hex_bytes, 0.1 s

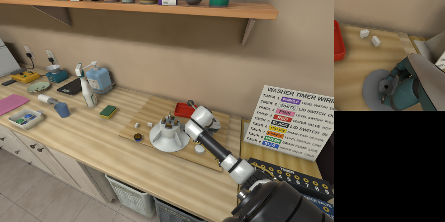R 210 604 555, -10 98 16, 86 0 51, 16, tips 15 25 124, 16 65 126, 7 45 62, -10 43 56, -22 41 51. Base. Head -35 40. Camera 1537, 0 65 76, 100 0 0

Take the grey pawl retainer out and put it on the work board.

800800800800800800D288007D78007FF8287FF800800800800800800800800800800800800800800
